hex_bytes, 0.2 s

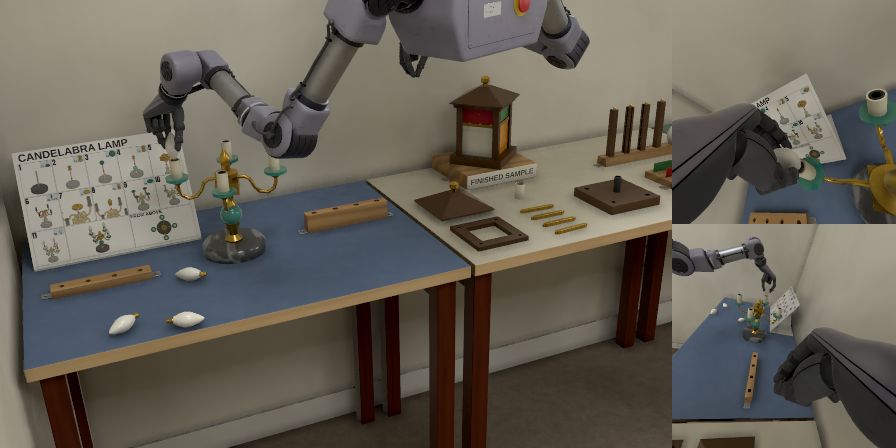R 186 455 2028, -5 94 -33, -100 -5 1, 0, tips 15 41 124, 21 52 125, 5 49 125, -12 41 60, -27 39 55. L -419 538 1765, -1 100 -1, 67 0 -74, 25, tips 16 -27 124, 22 -67 125, 5 -66 125, -12 -41 58, -27 -39 53. Base. Camera 831, -2 40 92, 100 5 0

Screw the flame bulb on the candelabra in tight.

800800800800800800FFF80080080080080080080080080080080080080080080080580C8047FF80CD3CE4B8008008008008027F48008008007FE7F67EB800800800800800800
